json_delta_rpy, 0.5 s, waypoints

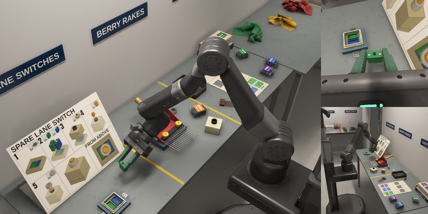R 500 391 97, 13 81 -58, 99 -16 0, 33. Base. Camera -202 979 1183, 49 -57 -66, -76 -65 0

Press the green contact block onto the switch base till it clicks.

{"arm": {"position": {"x": -57.6, "y": 55.5, "z": -20.3}, "rotation": {"roll": 0.3, "pitch": -0.2, "yaw": 10.0}, "grip": 0.01}, "base": {"forward": -0.1, "left": 0.0, "turn_left": 0.0}}
